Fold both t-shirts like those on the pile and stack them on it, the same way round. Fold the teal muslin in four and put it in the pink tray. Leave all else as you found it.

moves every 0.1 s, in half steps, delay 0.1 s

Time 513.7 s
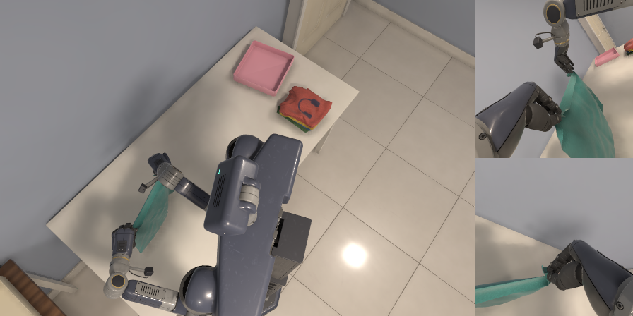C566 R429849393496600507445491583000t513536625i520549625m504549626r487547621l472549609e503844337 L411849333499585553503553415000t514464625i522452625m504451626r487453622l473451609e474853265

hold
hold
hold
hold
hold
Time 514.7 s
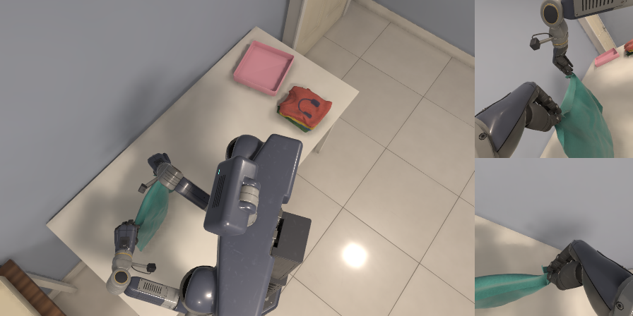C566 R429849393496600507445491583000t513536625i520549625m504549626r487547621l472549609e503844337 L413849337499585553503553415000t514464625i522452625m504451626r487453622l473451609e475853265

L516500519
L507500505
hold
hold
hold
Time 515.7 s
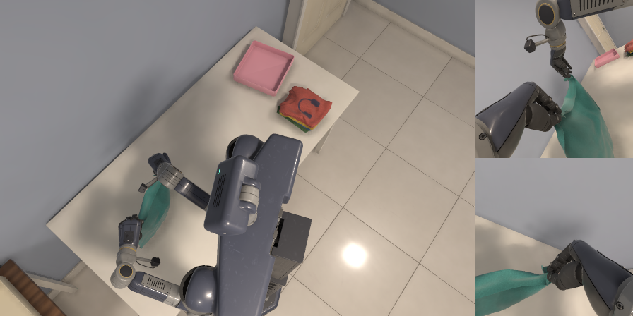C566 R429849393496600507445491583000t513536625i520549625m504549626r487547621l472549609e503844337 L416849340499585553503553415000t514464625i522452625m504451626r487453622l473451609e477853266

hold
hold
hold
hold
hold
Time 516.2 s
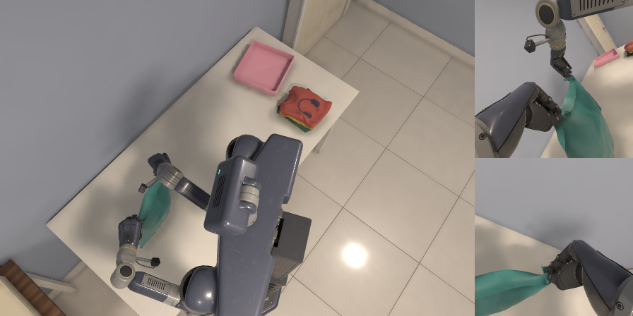C566 R429849393496600507445491583000t513536625i520549625m504549626r487547621l472549609e503844337 L416849340499585553503553415000t514464625i522452625m504451626r487453622l473451609e477853266

hold
hold
hold
hold
hold
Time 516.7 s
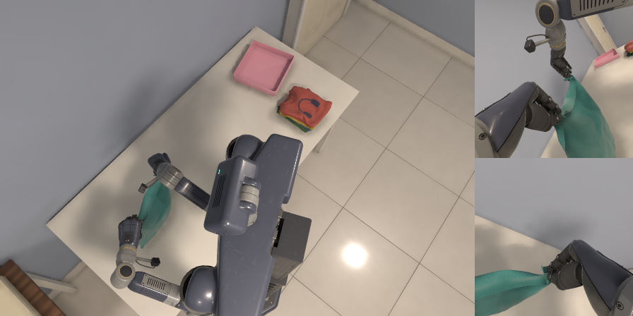C566 R429849393496600507445491583000t513536625i520549625m504549626r487547621l472549609e503844337 L416849340499585553503553415000t514464625i522452625m504451626r487453622l473451609e477853266

hold
hold
hold
hold
hold
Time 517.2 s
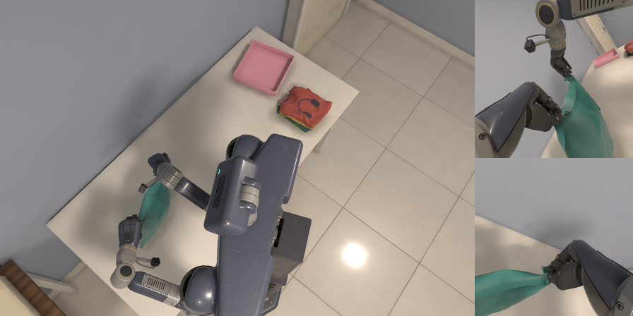C566 R429849393496600507445491583000t513536625i520549625m504549626r487547621l472549609e503844337 L416849340499585553503553415000t514464625i522452625m504451626r487453622l473451609e477853266

hold
hold
hold
hold
hold
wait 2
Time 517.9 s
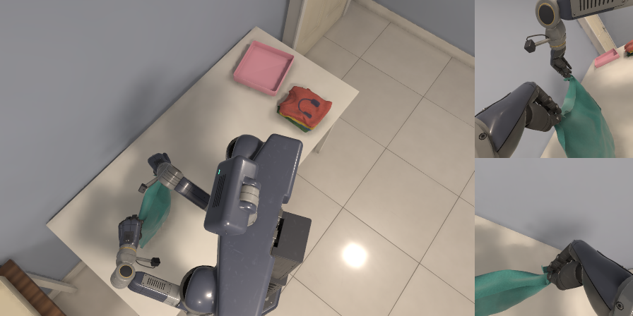C566 R429849393496600507445491583000t513536625i520549625m504549626r487547621l472549609e503844337 L416849340499585553503553415000t514464625i522452625m504451626r487453622l473451609e477853266

hold
hold
hold
hold
R505500502502496504500
R508500503505492506500
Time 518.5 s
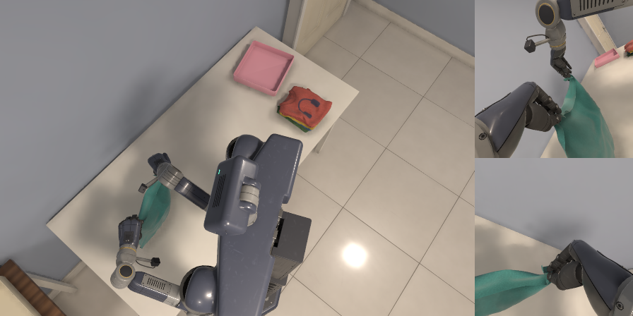C566 R429849393495600508445491583000t513536625i520549625m504549626r487547621l472549609e503844337 L416849340499585553503553415000t514464625i522452625m504451626r487453622l473451609e477853266

R512500503508488507500
R514500502509484509500
R514500502510482511500
R515500504511482510500e559522567
R513498505511482510500e556504524
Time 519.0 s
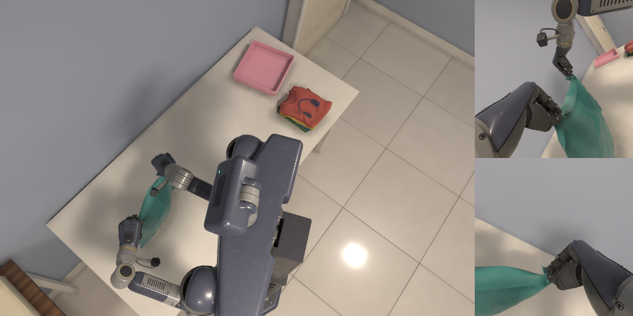C566 R431849394485598515435479573000t513536625i520549625m504549626r487547621l472549609e515850350 L416849340499585553502553415000t514464625i522452625m504451626r487453622l473451609e477853266

R512498501510482511500
R513500500510482511500
R516500501511484510500
R515500504511488508500
R511502504507490505500e533486491
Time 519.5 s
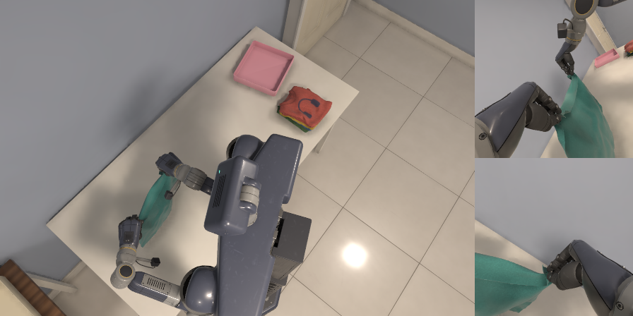C566 R434849395473594521427466559000t514537625i521549625m504549626r487547621l472549609e531847346 L416849340499585553502553415000t514464625i522452625m504451626r487453622l473451609e477854266

Re519496502
R502498504501498502500
hold
hold
R504500498
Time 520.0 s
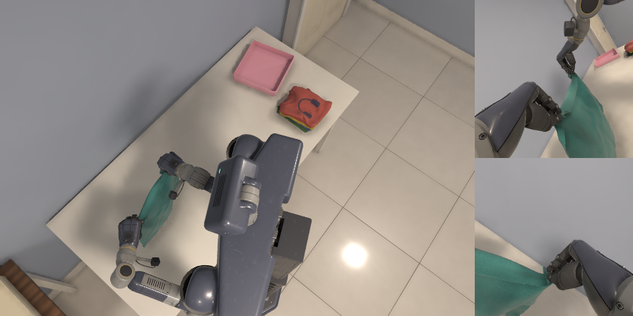C566 R434849396470593522426463556000t514537625i521549625m504549626r487547621l472549609e535845345 L415849341499585553502553415000t514464625i522452625m504451626r487453622l473451609e477853266

R504500498
hold
hold
hold
Re503508521
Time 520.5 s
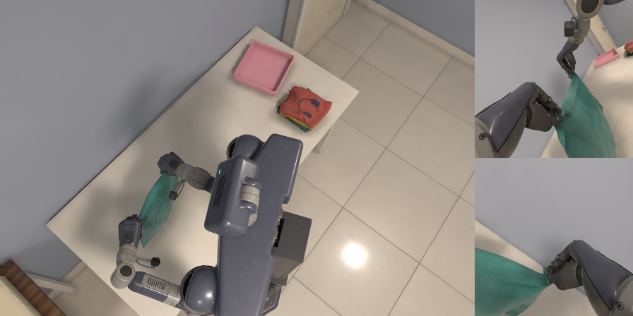C566 R434849395470593522426463556000t514537625i521549625m504549626r487547621l472549609e535845345 L416849340499585553503553415000t514464625i522452625m504451626r487453622l473451609e477853266

Re508514540
Re507516546
Re505514542
Re503510539
Re502508537
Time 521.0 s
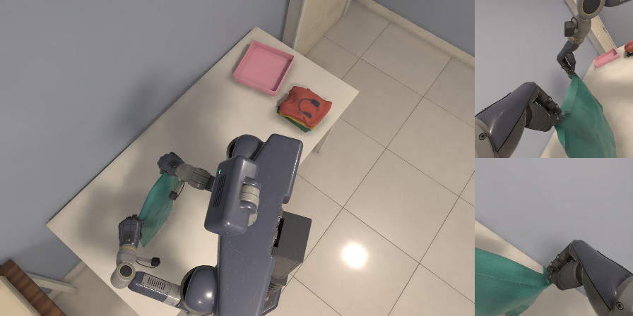C566 R434849395470593522426463556000t514537625i521549625m504549626r487547621l472549609e537847353 L416849340499585553503553415000t514464625i522452625m504451626r487453622l473451609e477854266

Re501508530
hold
hold
hold
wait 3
R498496501500504500500 L497498493
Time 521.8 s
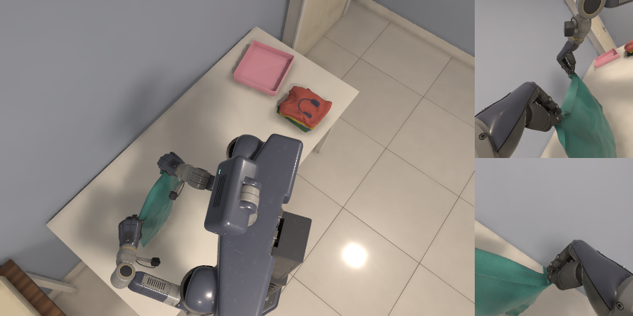C566 R434849395470593522426463556000t514537625i521549625m504549626r487547621l472549609e537849359 L416849340499585553503553415000t514464625i522452625m504451626r487453622l473451609e477854266

R492492502499508498500 L490494485500498500500
R483490502496514497500 L485494478500496500500
R477490502496518497500 L482494476500496500500
R472494507496518495500 L478498477500496500500
R470498506495518494500 L476500483
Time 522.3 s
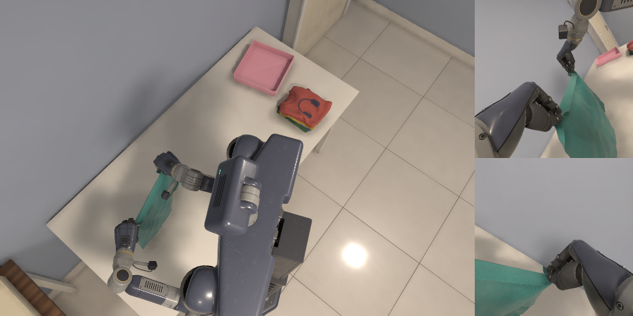C566 R430847396474594523431465563000t514537625i521549625m504549626r487547621l472549609e527853367 L412848336498585553504553415000t514464625i522452625m504451626r487453622l473451609e475853265

R469502509496516495500 L472504493
R469506509496512495500 L470508501
R470510508496510495500 L468510507
R473510509496510495500 L469510510e468492484
R473510509496510495500 L471512509
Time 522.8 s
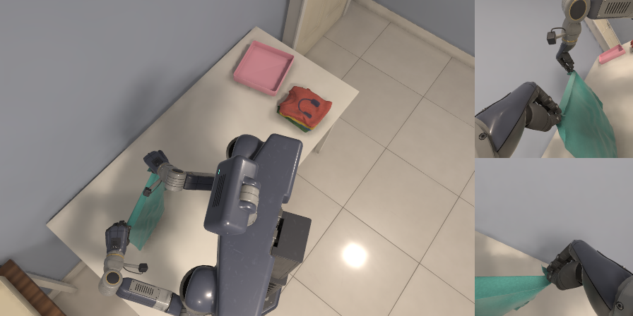C566 R421849398482596522439471574000t514536625i521549625m504548625r487547621l472549609e509854381 L404850335497585553505553415000t514464625i522452625m504451626r487453622l473451609e468852263

R472512507496510495500 L470512508
R470514508494510496500 L469512510
R471514509494510496500 L470514508498498501500
R471516509494508496500 L472516507
R471518509495506498500 L472518507498498501500
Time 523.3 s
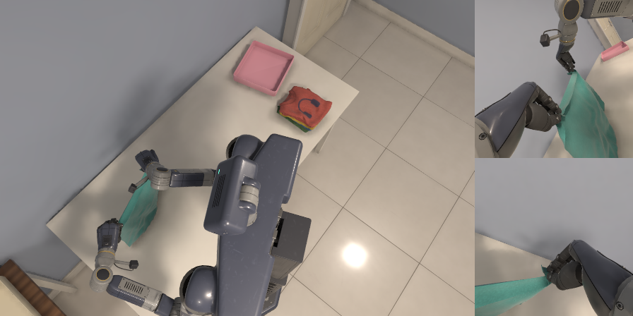C566 R413853400488597519446478581000t514536625i520549625m504548625r487547621l472549609e498851388 L395854338497585552506553415000t514464625i522452625m504451626r487453622l473451609e460849261

R473518509495508498500 L472518507498496501500
R475520508495508498500 L475518508
R475520508496506497500 L474520506498498501500
R476520510496506495500 L477520507497498499500
R481516507496506497500 L482516504498496501500
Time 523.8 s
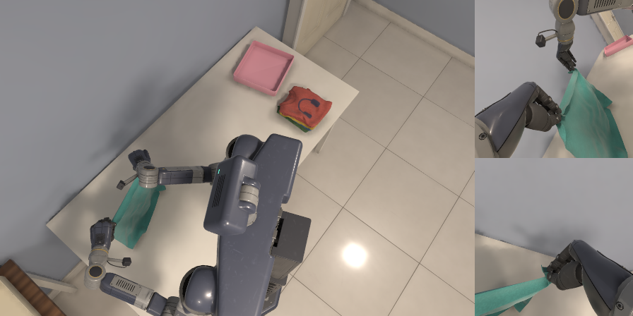C566 R405858403492599514451483585000t514536625i520549625m504548625r487547621l472549609e490849390 L386859340496586551507551414000t514464625i522452625m504451626r487453622l473451609e454847261

R489512505497504499500 L488510503
R497506504 L498504501
L502500499
hold
hold
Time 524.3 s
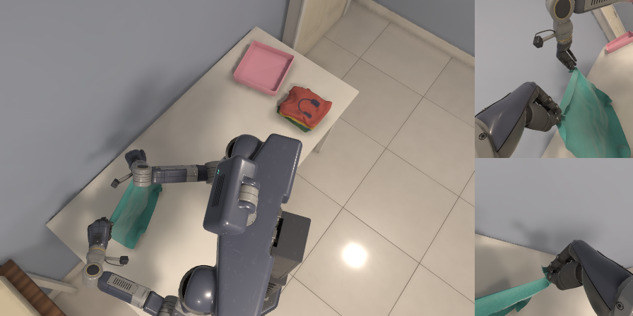C566 R402861404494599512453486587000t514536625i520549625m504548625r487547621l472549609e488848391 L383862341495586550508551414000t514464625i522452625m504451626r487453622l473451609e453847261

R502498499
hold
hold
hold
hold
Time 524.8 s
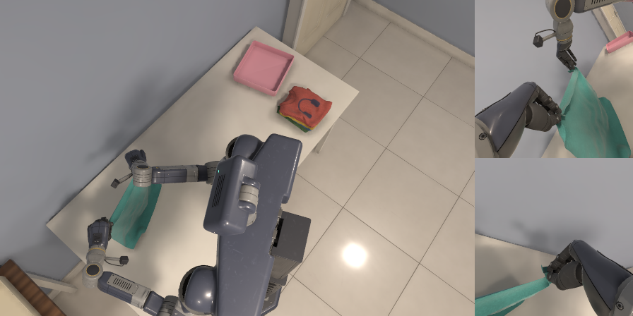C566 R402861404494599512453486587000t514536625i520549625m504548625r487547621l472549609e487847391 L383862341495586550508551414000t514464625i522452625m504451626r487453622l473451609e453847261

hold
hold
hold
hold
hold
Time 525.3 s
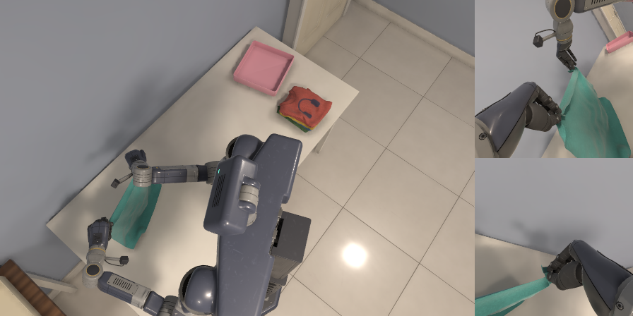C566 R402861404494599512453486587000t514536625i520549625m504548625r487547621l472549609e487847391 L383862341495586550508551414000t514464625i522452625m504451626r487453622l473451609e453847261

hold
hold
hold
R503496501 L502490499
R503492501 L502482499
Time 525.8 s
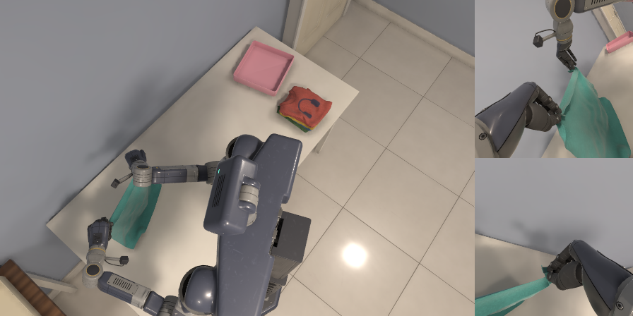C566 R402861404494599512453486587000t514536625i520549625m504548625r487547621l472549609e487847391 L383862341495586550508551414000t514464625i522452625m504451626r487453622l473451609e453847261

R500488500 L500474500
R499488498 L501468502
R497488499 L497466504
R495488503 L494468505
R489492505 L489478510
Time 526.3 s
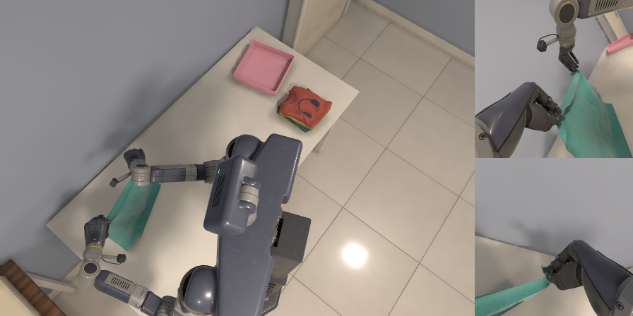C566 R401858404494599513453486587000t514536625i520549625m504548625r487547621l472549609e486847392 L382855342495586550509550414000t514464625i522452625m504451626r487453622l473451609e450845261

R484496508 L482492513500498500500
R481502511 L477504513500496500500
R480506514 L477510511500494500500
R482508513 L478516510500494500500e483490502
R484508512 L478518509500494500500
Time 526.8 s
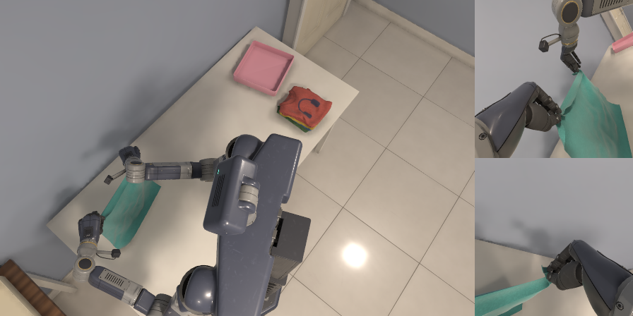C566 R395859407494599513453486587000t514536625i520549625m504548625r487547621l472549609e482845393 L376855345494586550511550414000t514464625i522452625m504451626r487453622l473451609e445843262

R485512510 L481520507500494500500
R486514507 L483520506500494500500
R488516508 L482522504499494503500
R490516507 L484524503499494503500
R493514503e495494507 L490520503500494500500
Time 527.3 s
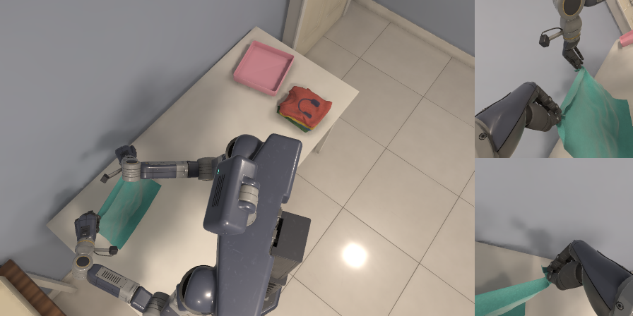C566 R391863409494599512453486587000t514536625i520549625m504548625r487547621l472549609e480843394 L370861347491587549516550415000t514464625i522452625m504451626r487453622l473451609e443841264

R496510502 L496512500
R501504502 L499506498
hold
hold
hold
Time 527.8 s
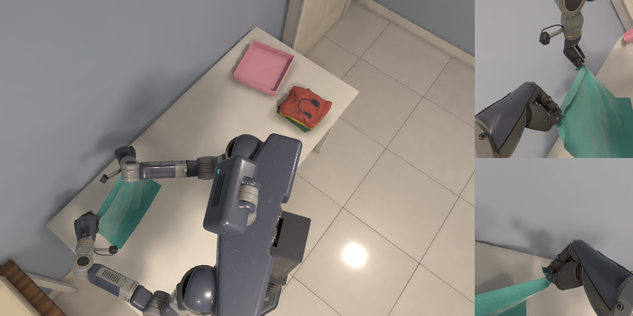C566 R390865410494599512453486587000t514536625i520549625m504548625r487547621l472549609e480843394 L369864348491586549517550415000t514464625i522452625m504451626r487453622l473451609e443841264

hold
hold
hold
hold
hold
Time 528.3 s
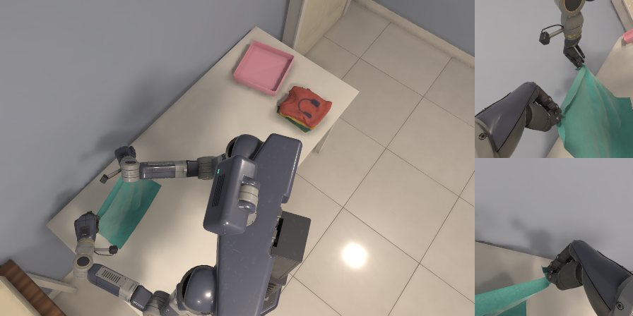C566 R390865410494599512453486587000t514536625i520549625m504548625r487547621l472549609e480843394 L369864348491587549517550415000t514464625i522452625m504451626r487453622l473451609e443841264

hold
L502496499
Re495504503 Le495504498
Re490508503 Le495510498
Re488512503 Le493514499
R500496500e488514503 Le492516497
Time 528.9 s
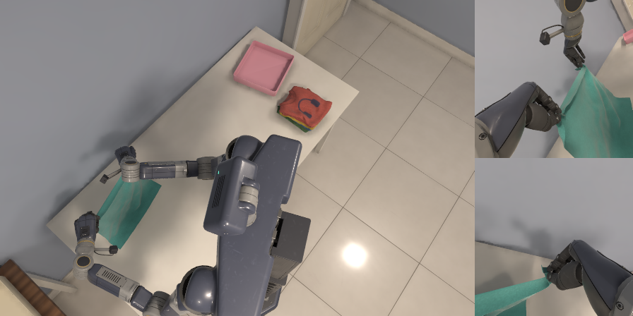C566 R390865410494599512453486587000t514536625i520549625m504548625r487547621l472549609e479844395 L369864348491587549517550415000t514464625i522452625m504451626r487453622l473451609e442843264

Re487518504 Le492520497
Re485522505 Le490524498
R503496501e485524505 Le489526496
Re482524504 Le487528495
Re480526505 Le485528496
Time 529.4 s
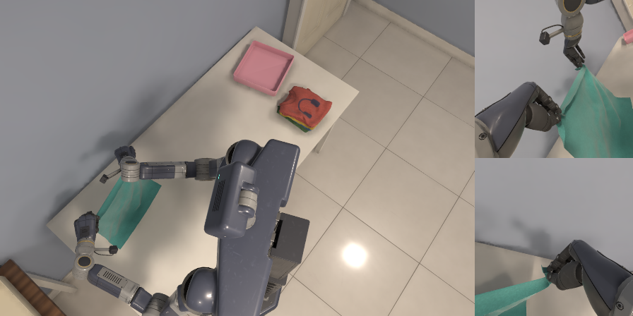C566 R390865410493599512453486587000t514536625i520549625m504548625r487547621l472549609e476850396 L369864348490586549517550415000t514464625i522452625m504451626r487453622l473451609e441849263

Re481526507 Le486530498
Re481524507 Le486528498
Re480524505 Le485526496
Re480524505 Le483526497
Re478522506 Le484528499
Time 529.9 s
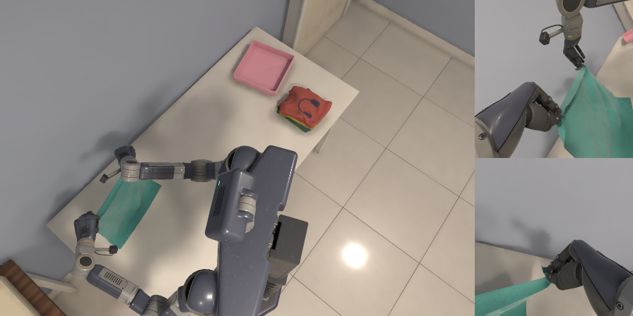C566 R390865410493599512453486587000t514536625i520549625m504548625r487547621l472549609e472857397 L369864348491587549517550415000t514464625i522452625m504451626r487453622l473451609e437857262

Re478522506 Le484526499
Re480522505 Le483526497
Re480520505 Le483524497
R504500500e480520505 Le484524499
Re482516504 Le485520501
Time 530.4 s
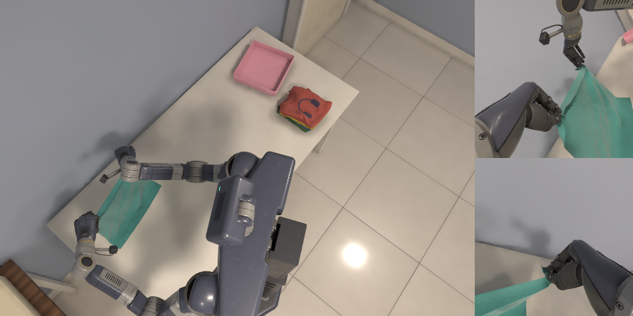C566 R390865410493599512453486587000t514536625i520549625m504548625r487547621l472549609e466864399 L369864348490586549517550415000t514464625i522452625m504451626r487453622l473451609e433865261

Re486512502 Le488516499
Re487508502 L504498498e491512500
Re489508501 L504500498e493510499
Le494506501
L502500499
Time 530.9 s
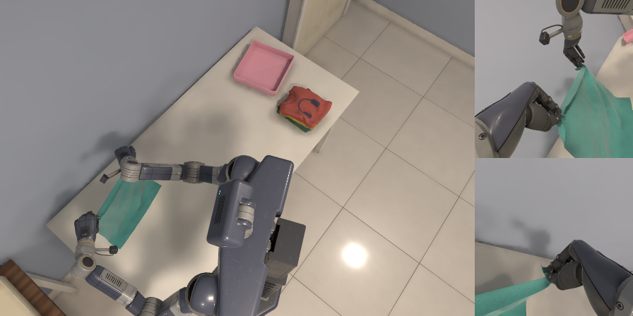C566 R390865410494599512453486587000t514536625i520549625m504548625r487547621l472549609e463868400 L369864348490586549517550415000t514464625i522452625m504451626r487453622l473451609e430870261

hold
hold
R503502501
R499508503 L496506502
R495514504 L490514507
R492520506 L483520511
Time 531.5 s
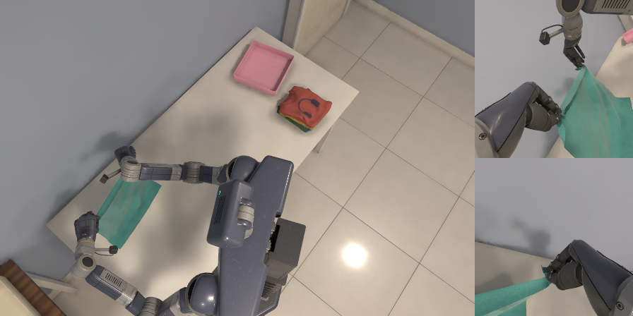C566 R389865410494599512453486587000t514536625i520549625m504548625r487547621l472549609e463868399 L368864348491587549518550415000t514464625i522452625m504451626r487453622l473451609e430870261

R491524509501502502500 L479524512
R489526510 L477526513
R488526508503500501500 L477528513499502503500
R488526508503500501500 L477528513
R489528510 L479528512500500500500
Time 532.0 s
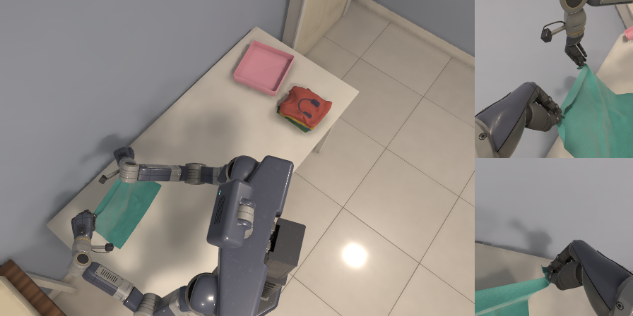C566 R386872412493599513454485587000t514536625i520549625m504548625r487547621l472549609e465870399 L362871351491587549517550415000t514464625i522452625m504451626r487453622l473451609e428869265

R487528511501500502500 L478526510500500500500
R486526509504500503500 L477526513
R486526509 L477528511
R488528508 L478530510501498502500
R486528509 L478528510501496502500
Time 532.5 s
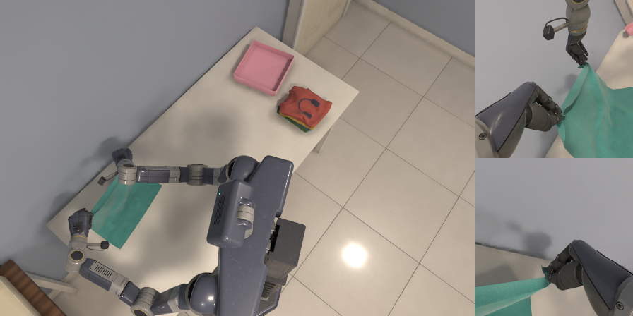C566 R382880415492599515454483587000t514536625i520549625m504548625r487547621l472549609e466872398 L355880355491587549516550415000t514464625i522452625m504451626r487453622l473451609e426867270

R486528509501500502500 L479528512501494502500
R486528509 L479528512501494502500
R486528509503500501500 L480528510503494501500
R485528510 L480528510503494501500
R484528508503500501500 L480530510500494500500
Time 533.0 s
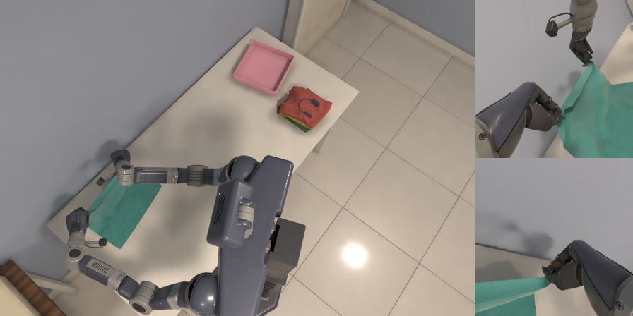C566 R377888417492598516454482587000t514536625i520549625m504548625r487547621l472549609e467872398 L349888359488586550519551416000t514464625i522452625m504451626r487453622l473451609e425865275

R484528508 L478528510501494502500
R485528510501500502500 L478528510501494502500
R485528510 L480528510501494502500
R485528510501500502500 L482526509501494502500
R488522508 L485522505501494502500
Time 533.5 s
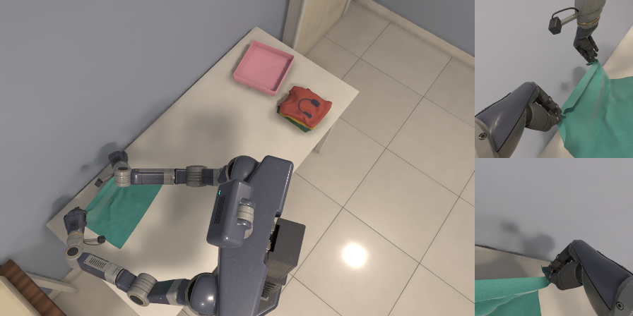C566 R372897420491598517455481587000t514536625i520549625m504548625r487547621l472549609e465872397 L343896362486585550523552418000t514464625i522452625m504451626r487453622l473451609e423862282

R493514503503500501500 L491514504
R498506501 L498506501500498500500
hold
R503498501
hold
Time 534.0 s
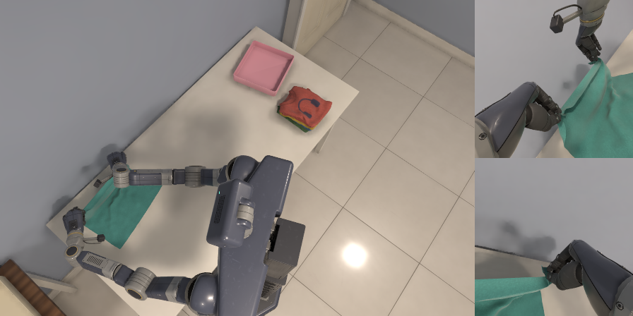C566 R370901421491598518455479587000t514536625i520549625m504548625r487547621l472549609e465871396 L340900364484585551525553419000t514464625i522452625m504451626r487453622l473451609e421859286

hold
hold
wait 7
R511498495 L511498495497504499500
R520498490497498499500 L520498490496508500500
R528500489495496498500e515514508 L528498484493512499500
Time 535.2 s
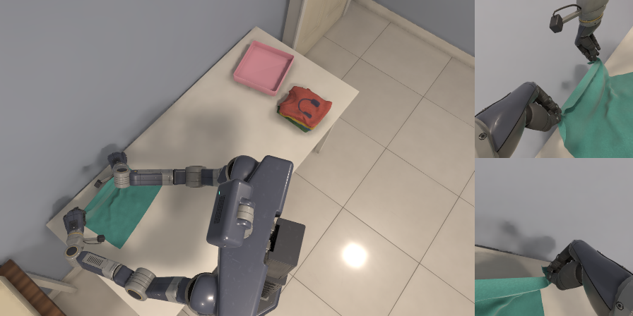C566 R371901420491598518455480587000t514536625i520549625m504548625r487547621l472549609e465872396 L341900363485585550524552418000t514464625i522452625m504451626r487453622l473451609e421859286

R533500486496496497500 L534498483490516498500
R535502485496496497500 L534498483488518499500
R535502485495496498500 L534502483488518497500
R535504485494496496500 L534504483488518497500
R535506485496496495500 L534502483488520499500
